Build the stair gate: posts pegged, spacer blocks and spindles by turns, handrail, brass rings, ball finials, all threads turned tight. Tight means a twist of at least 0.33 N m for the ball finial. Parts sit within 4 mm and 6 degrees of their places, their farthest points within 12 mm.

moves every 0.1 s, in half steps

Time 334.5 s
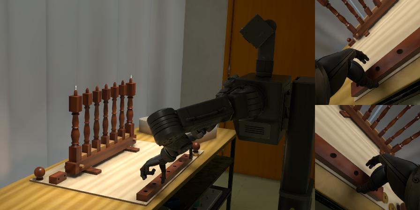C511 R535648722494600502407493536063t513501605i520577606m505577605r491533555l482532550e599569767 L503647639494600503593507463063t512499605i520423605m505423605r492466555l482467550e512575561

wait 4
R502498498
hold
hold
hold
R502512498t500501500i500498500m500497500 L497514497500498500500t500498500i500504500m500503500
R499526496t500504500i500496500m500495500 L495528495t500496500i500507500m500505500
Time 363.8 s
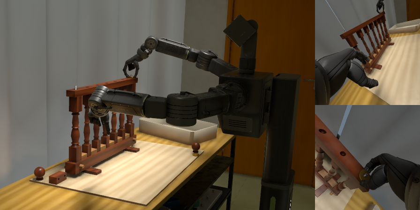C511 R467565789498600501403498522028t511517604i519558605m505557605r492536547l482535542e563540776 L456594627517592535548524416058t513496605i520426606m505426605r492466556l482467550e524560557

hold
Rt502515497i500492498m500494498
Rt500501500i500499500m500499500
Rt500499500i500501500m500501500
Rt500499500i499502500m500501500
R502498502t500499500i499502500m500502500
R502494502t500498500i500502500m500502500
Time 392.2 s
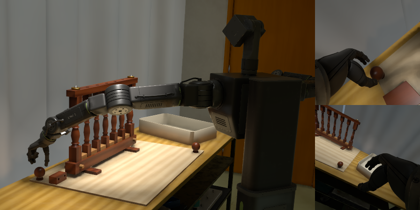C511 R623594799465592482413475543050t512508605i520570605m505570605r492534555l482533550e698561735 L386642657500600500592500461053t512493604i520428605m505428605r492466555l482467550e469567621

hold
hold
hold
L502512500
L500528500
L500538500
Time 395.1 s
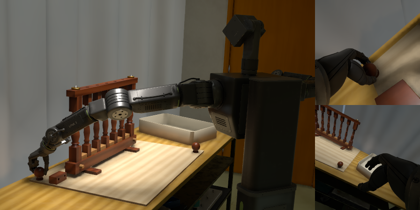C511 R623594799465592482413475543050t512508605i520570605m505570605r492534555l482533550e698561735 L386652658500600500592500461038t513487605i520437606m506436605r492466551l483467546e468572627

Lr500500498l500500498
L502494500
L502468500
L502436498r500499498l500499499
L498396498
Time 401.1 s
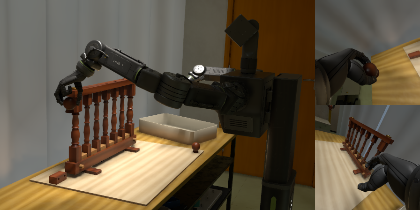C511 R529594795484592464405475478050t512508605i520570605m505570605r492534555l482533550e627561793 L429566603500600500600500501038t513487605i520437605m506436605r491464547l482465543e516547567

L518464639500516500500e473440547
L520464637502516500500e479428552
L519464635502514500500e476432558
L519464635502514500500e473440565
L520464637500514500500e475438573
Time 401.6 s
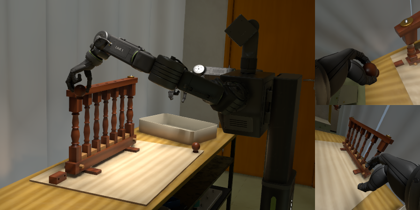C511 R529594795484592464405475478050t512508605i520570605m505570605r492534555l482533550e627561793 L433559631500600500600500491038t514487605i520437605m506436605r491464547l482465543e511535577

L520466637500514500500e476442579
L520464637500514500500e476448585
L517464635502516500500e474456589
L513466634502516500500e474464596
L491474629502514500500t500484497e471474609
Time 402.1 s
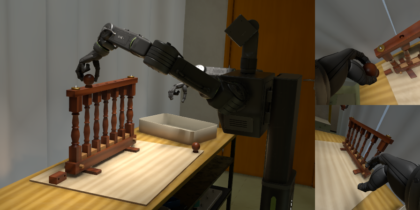C511 R529594795484592464405475478050t512508605i520570605m505570605r492534555l482533550e627561793 L436552658500600500598500481038t514487605i520437605m506436605r491464547l482465543e506525594

L467482620500510500500
L439496595
L421506570500504502500
L422510546
L434510527
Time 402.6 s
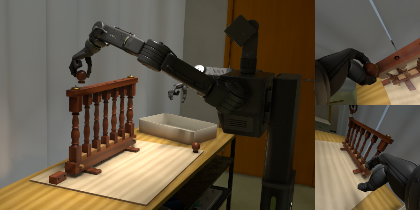C511 R529594795484592464405475479050t512508605i520570605m505570605r492534555l482533550e627561793 L423552676501600499597499477038t513487605i520437605m506436605r491464547l482465543e500525617

L458506513
hold
hold
hold
hold
hold
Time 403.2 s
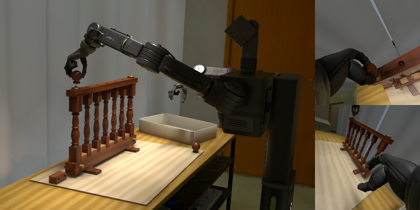C511 R529594795484592464406475479050t512508605i520570605m505570605r492534555l482533550e627561793 L419553677500600500597500477038t513487605i520437605m506436605r491464547l482465543e498528624

hold
hold
L503500493
L502500491
L502500491
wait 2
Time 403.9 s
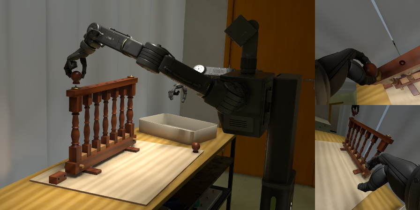C511 R529594795484592463405475479050t512508605i520570605m505570605r492534555l482533550e627561793 L419553676500600500597500477038t513487605i520437605m506436605r491464547l482465543e498528624

hold
L503500495
L500502492
L500504490
L500508492
L503510493t499484497
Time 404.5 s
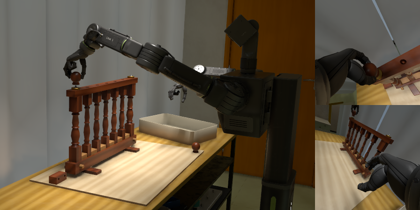C511 R529594795484592463405475479050t512508605i520570605m505570605r492534555l482533550e627561793 L419554676500600500597500477038t513487605i520437605m506436605r491464547l482465543e498528623

L503512495
L503512495
hold
hold
hold
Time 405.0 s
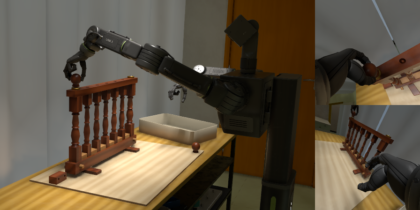C511 R529594795484592463405475479050t512508605i520570605m505570605r492534555l482533550e627561793 L419556675500600500597500477038t512487605i521437605m506435605r491464547l482465543e498529622

Lt502484498i500507499
hold
Lt502486498m499507499
Lt500493499i499503499m500503499
L502498498t499500500i499500500m500499500
Lt499501500i499499500
L501496496t500502500i500498500m500498500
L501486496t500502500i500498500m500498500
L503474495t500504500i500496500m500496500
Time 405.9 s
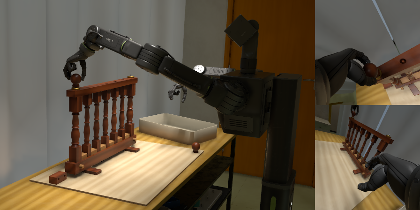C511 R529594795484592463405475479050t512508605i520570605m505570605r492534555l482533550e627561793 L419555675500600500597500477044t512490605i520434605m506433605r491464547l482465543e498529622

L503456497t500507500i500491500m500492500r500500503l501502502
L503442497t501506500r500501503l501502503
L528446488r500502506l500501505e515470495
L561462472t501501500r500500503l500501504
L596482454r500500503e533458378
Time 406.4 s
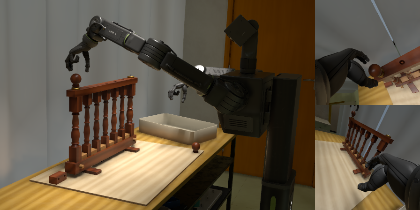C511 R529594796484592463406475479050t512508605i520570605m505570605r492534555l482533550e627561793 L423546674499600499597500477058t512496605i520426605m506425605r491466552l482467548e500524622

L618496441502502500500e543460362
L616516432506512499500r500500502l500500502e546482355
L601540427512522497500
L576564428516532497500
L552578429520538496500r500501501
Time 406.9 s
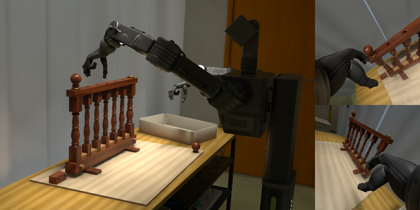C511 R529594795484592463406475478050t512508605i520570605m505570605r492534555l482533550e627561793 L443551661499600505594503466058t513496605i520426605m506425605r491465555l482467550e508522592

L538584430522542497500l501500500
L530586432522544497500
L528586432522544499500
L526586433522544499500
L526586433522544499500
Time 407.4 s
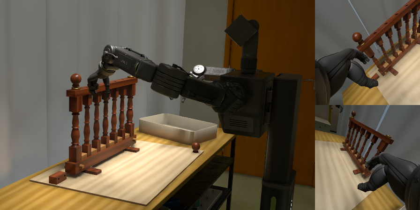C511 R529594795484592463406475478050t512508605i520570605m505570605r492534555l482533550e627561793 L448569648504598520580508440058t513496605i520426605m506425605r491466555l482467550e513541572

L524586433522544499500
L524584433520544500500
L525584435520544500500
L523580438520540500500
L523574444518538500500
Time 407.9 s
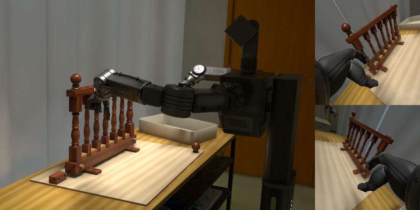C511 R529594795484592464405475478050t512508605i520570605m505570605r492534555l482533550e627561793 L453584637512595530561517423058t513496605i520426605m506425605r491466555l482467550e520554561

L518562453516532500500
L516550462513526501500
L511532473508518500500
L507518484504510501500
hold
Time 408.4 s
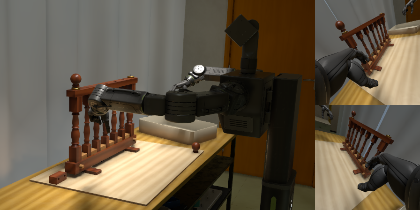C511 R529594795484592464405475478050t512508605i520570605m505570605r492534555l482533550e627561793 L455594630517592536547524415058t513496605i520426605m506425605r491466555l482467550e522558559

hold
hold
L502498500
hold
hold
L502498502
L503498503
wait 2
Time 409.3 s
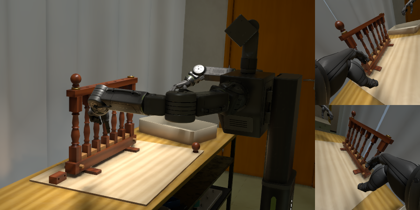C511 R529594795484592464405475478050t512508605i520570605m505570605r492534555l482533550e627561793 L455594630517592536547524415058t513496605i520426605m506425605r491466555l482467550e522558559

hold
L502498500
R502494500 L502494500
R502486500e498488500 L502486500e497482503
R502472500e498472500 L502472500e497468503
R502458500e498456500 L502456500e497452503
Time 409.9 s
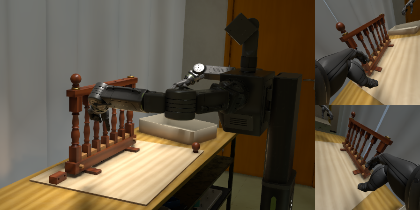C511 R529591795484592464405475479050t512508605i520570605m505570605r492534555l482533550e627559793 L455591630517592536547524415058t513496605i520426605m506425605r491466555l482467550e522556560

R504444499e498446500 L502444498e498444502
R503430497e498442500 L502430498e498440502
R502432498e498442500 L502432500e498442502
R502436498e496446501 L502438500e498444502
R502444500e496450501 L502444500e498448502
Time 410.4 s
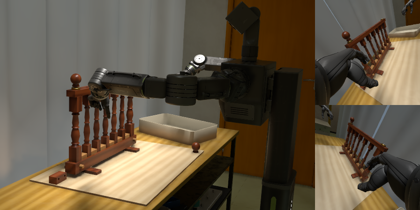C511 R529579795484592464406475478050t512508605i520570605m505570605r492534555l482533550e627548793 L455579630517592536547524415058t513496605i520426605m506425605r491466555l482467550e522545560

R502452500e498454500 L502452500e498452500
R502454500e498454500 L502452500e498454500
R502452500e498452500 L504452499e498452500
R502448500e498448500 L503448497e498448500
R504446499e498444500 L503444497e498444500
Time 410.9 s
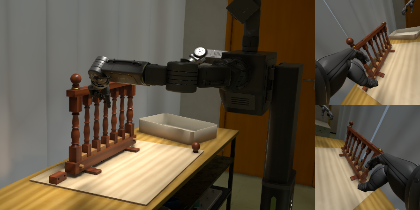C511 R529569795484592464405475479050t512508605i520570605m505570605r492534555l482533550e627539793 L455569630517592536547524415058t513496605i520426605m506425605r491466555l482467550e522536560

R502442500e498442500 L502444500e497442503
R502442500e498442500 L502442500e497442503
R502444500e498444500 L502444500e497442503
R502444498e498444500 L502444500e498444502
R503446497e498446500 L502446500e498446502
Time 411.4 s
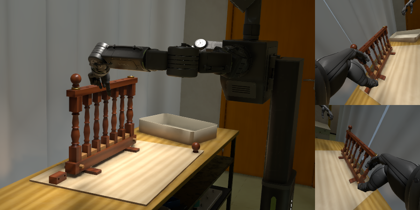C511 R529558795484592464405475478050t512508605i520570605m505570605r492534555l482533550e627528793 L455558630517592536547524415058t513496605i520426605m506425605r491466555l482467550e522524560

R503448497e498448500 L502448500e498448502
R504452499e498452500 L504450499e498450502
R502456500e496456501 L504456499e496454501
R502466500e496458501 L502466500e498456502
Re496470501 L502480500e497470503
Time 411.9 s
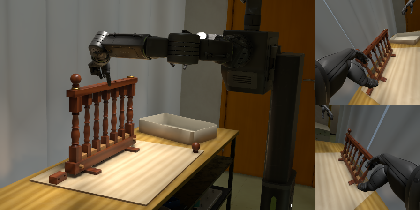C511 R529550795484592464405475478050t512508605i520570605m505570605r492534555l482533550e627518793 L455549630517592536547524415058t513496605i520426605m506425605r491466555l482467550e522515560

hold
hold
hold
hold
R506524499503506497500t500499500i500502500m500502500
R510556500507514494500
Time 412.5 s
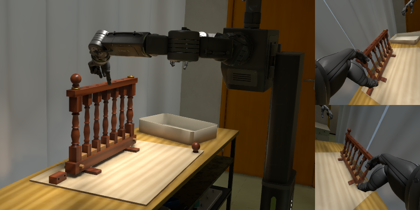C511 R529551795485592464405476480051t512508605i520571605m505571605r492534555l482533550e627516793 L455549630517592536547524415058t513496605i520426605m506425605r491466555l482467550e522513560

R514592499510522492500i500502500
R518616498514528489500t500499500
R521630495516530488500
R525636494515532486500
R530636489515532486500
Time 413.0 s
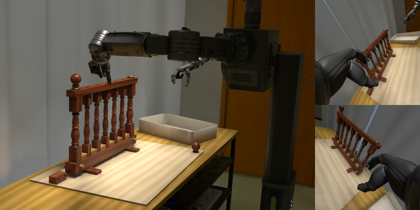C511 R533575795487596476401486497053t512507605i520572605m505572605r492534555l482533550e631519792 L455549630517592536547524415058t513496605i520426605m506425605r491466555l482467550e522513560

R535634484515532486500
R543632474516532488500
R548628467516530488500
R555624459514528489500
R558620455514528489500
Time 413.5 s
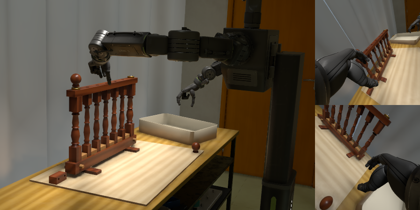C511 R541602790492599488402494517053t512507605i520572605m505572605r492534555l482533550e632521791 L455549630517592536547524415058t513496605i520426605m506425605r491466555l482467550e522513560

R561616452512528489500
R563614449514528491500
R561612450513526493500
R557612453513526493500
R545610462511520495500
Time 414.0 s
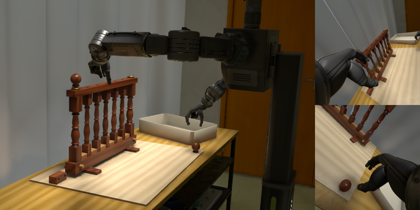C511 R554625781499600498406500535053t512507605i520572605m505572605r492534555l482533550e628528792 L455549630517592536547524415058t513496605i520426605m506425605r491466555l482467550e522513560

R533604472507514496500
R519590486
R511572494502504500500e466542493
R505546497
R504524499
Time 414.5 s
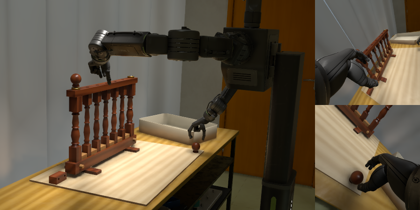C511 R557641778500600500408500539053t512507605i520572605m505572605r492534555l482533550e621539791 L455549630517592536547524415058t513496605i520426605m506425605r491466555l482467550e522512560

hold
hold
hold
R500508498
R497518497
R495524495
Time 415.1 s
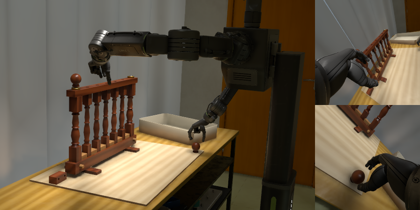C511 R557643778500600500408500539053t512507605i520572605m505572605r492534555l482533550e620540790 L455549630517592536547524415058t513496605i520426605m506425605r491466555l482467550e522512560

R495526497500500498500
R497530497
R502534498
R502536500
R502532500
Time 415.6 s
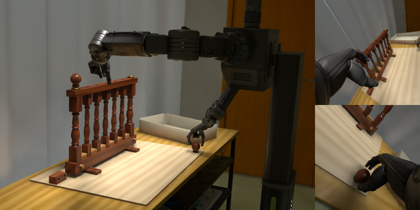C511 R556649777501600500408501539053t512507605i520572605m505572605r492534555l482533550e617545789 L455549630517592536547524415058t513496605i520426605m506425605r491466555l482467550e522512560

R502522500
R502512500
hold
hold
hold
Rt500502500i500497500m500497500
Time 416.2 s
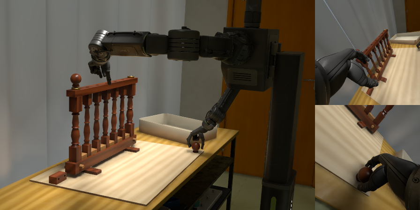C511 R556652777501600500408501539053t512507605i520572605m505572605r492534555l482533550e616547788 L455549630517592536547524415058t513496605i520426605m506425605r491466555l482467550e522512560

Rt500504500i500495500m500495500
Ri500495500m500495500
Rt500504500i500495500m500495500
Rt500504500i500495500m500495500
Rt500504500i500495500m500495500
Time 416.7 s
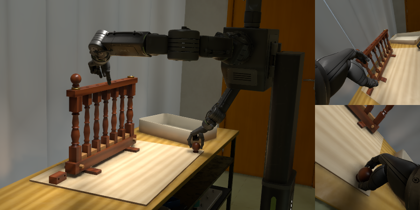C511 R556652777501600500408501539042t512511605i520565605m505565605r492534555l482533550e616547788 L455549630517592536547524415058t513496605i520426605m506425605r491466555l482467550e522512560

Rt500499500i500499500m500499500
Rt501506499i500498500m500498499
Rt501513498i500496499m500496498r500500497l500500498
Rt501517497i499494499m500494498
Rt501514498i499493499m500493499l501500498
Rt500515498i499492499m500491499r500500498l501501498
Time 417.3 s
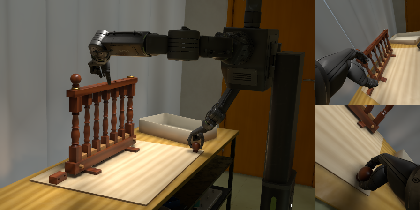C511 R556652777501600500408501539038t513514604i520564605m505564605r492534553l482533548e616547788 L455549630517592536547524415058t513496605i520426605m506425605r491466555l482467550e522512560

Ri499491499m500491498r500500498
Rr500500498l500500498
Ri499493499r500500498l500500498
hold
Rt501516497m500493498r500500498l500500498
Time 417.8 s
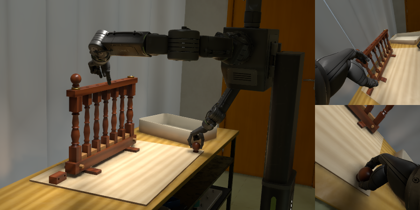C511 R556652777501600500408501539038t513513604i520563605m505563605r492534550l482534545e616547788 L455549630517592536547524415058t513496605i520426605m506425605r491466555l482467550e522512560

R502482500
R502452500
R496416501r500501499l500501499
R488384501
R469370501
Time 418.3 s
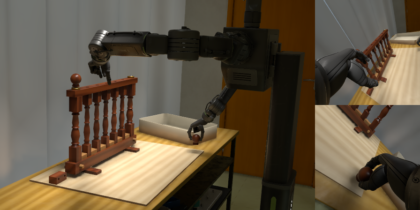C511 R555639778501600500408500539038t513513604i520563605m505563605r492535548l482534543e620540790 L455549630517592536547524415058t513496605i520426605m506425605r491466555l482467550e522512560

R445368502e512434516
R423372503r499501499
R411378503
R406380502
R404380502
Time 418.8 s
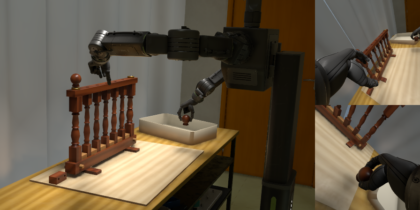C511 R541617779501600500408500539038t513513604i520563605m505563605r491536547l482535543e620530793 L455549630517592536547524415058t513496605i520426605m506425605r491466555l482467550e522512560

R404380501
R404380501500500502500
R404380502e444470506
R404382502e435468504
R404380502e429462501
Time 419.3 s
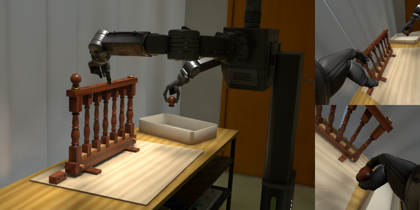C511 R519591779500600500408500539037t513513604i520563605m505563605r491536547l482535543e610524794 L455549630517592536547524415058t513496605i520426605m506425605r491466555l482467550e522512560

R405380504e426462498
R404380502e423462494
R406380502
R406380502
R406380502
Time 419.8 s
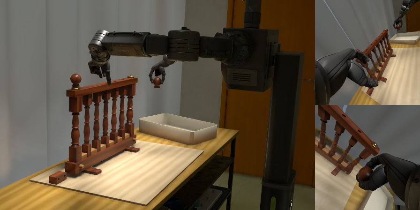C511 R500567780500600500408500539037t513513604i520563605m505563605r491536547l482535543e596517793 L455549630517592536547524415058t513496605i520426605m506425605r491466555l482467550e522513560

R399388508 L504498499
R390402514
R385430525
R384464533e397490449
R397492537e405498447
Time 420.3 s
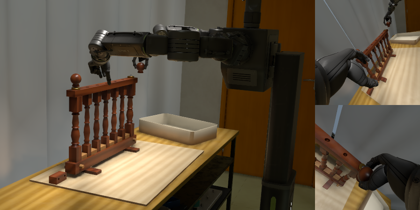C511 R477552784501600500408501539037t513513604i520563605m505563605r491536547l482535543e576511786 L455549630517592536547524415058t513496605i520426605m506425605r491466555l482467550e522513559

R415506535
R442510527501502504500
R469506517
hold
hold
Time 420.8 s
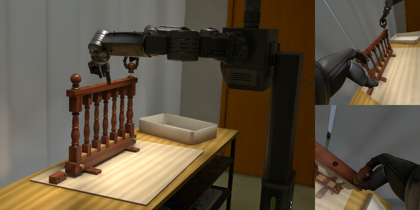C511 R467553788499600500408500540037t513513604i520563605m505563605r491536547l482535543e565512780 L455549630517592536547524415058t513496605i520426605m506425605r491466555l482467550e523512559

hold
hold
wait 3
R505500503
hold
hold
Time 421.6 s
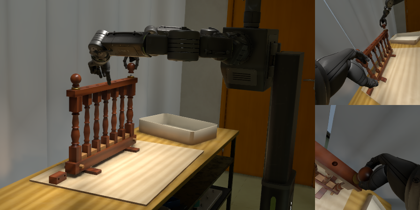C511 R467553789499600500408499540037t513513604i520563605m505563605r491536547l482535543e565512780 L455549630517592536547524415058t513496605i520426605m506425605r491466555l482467550e523512559

R504498501t500515498
hold
hold
R504500501
R504504501
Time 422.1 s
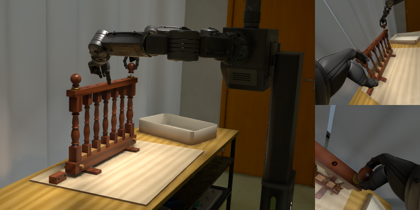C511 R467553789499600500408499540038t512513605i520563605m505563605r491536547l482535543e565512780 L455549630517592536547524415058t513496605i520426605m506425605r491466555l482467550e523512559

R502510502
R502512502
R502512502
R504512501
R504508499500500500500
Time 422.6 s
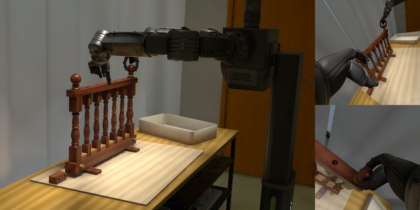C511 R467556789499600500408499540038t512513605i520563605m505563605r491536547l482535543e565513780 L455549630517592536547524415058t513496605i520426605m506425605r491466555l482467550e523512559

hold
R504502499
hold
hold
L494496520494484499500t500499500i500502500m499501500
L484492538487464497500t500494500i500504500m499503499r500500499l500500499
